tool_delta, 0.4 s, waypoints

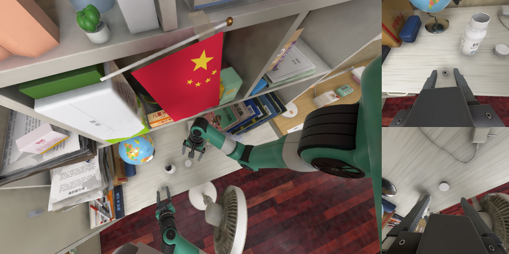R 3 699 104, -14 93 -33, 93 0 -38, 80. L -153 777 -76, -30 72 62, 90 0 44, 42. Base. Camera 818, 0 93 36, 100 0 0

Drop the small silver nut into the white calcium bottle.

R500500500 L492497528500499500500
